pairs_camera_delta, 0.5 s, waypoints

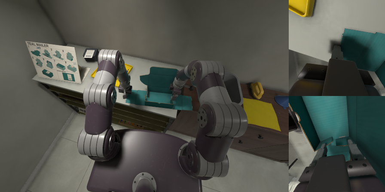R 217 -10 867, -3 49 87, 14 -86 49, 70. L -151 -4 946, -10 50 86, 99 16 1, 0. Base. Head 9 59. Camera 1671, 0 -52 -86

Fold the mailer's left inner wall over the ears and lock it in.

R: position x=+0 y=+8 z=+9 rotation rx=-1.3 ry=-0.5 rz=+0.2 grip=+1 | L: position x=+8 y=-7 z=-12 rotation rx=-0.1 ry=+0.4 rz=-0.4 grip=+1 | base forward=+0 left=+0 turn_left=+0.0
